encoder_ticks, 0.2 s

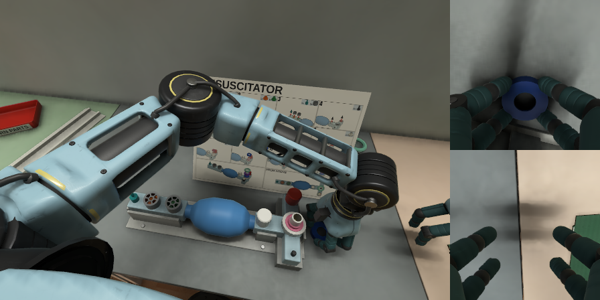R joints 96 69 -102 112 -90 84 -62, 439 -302 75, 0 0 -100, 24 -97 0, 54, tips 19 -35 131, 19 35 131, -19 34 131, -19 -35 131. L joints 88 -3 -102 86 -91 78 -58, 377 -101 16, -1 0 -100, -84 -55 1, 23, tips 19 20 130, 19 -20 131, -19 -20 130, -19 20 131. Torso joints 613. Base. Camera 123 30 528, 58 27 -77, 42 -91 0
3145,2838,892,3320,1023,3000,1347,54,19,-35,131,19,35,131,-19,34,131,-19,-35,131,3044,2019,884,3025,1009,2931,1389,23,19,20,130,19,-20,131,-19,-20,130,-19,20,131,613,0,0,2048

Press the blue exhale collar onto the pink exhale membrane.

3145,2838,892,3320,1023,3000,1348,54,19,-35,131,19,35,131,-19,35,131,-19,-35,131,3051,2020,890,3029,1015,2937,1391,8,19,-3,121,19,15,112,-19,13,113,-19,-14,113,613,0,0,2048
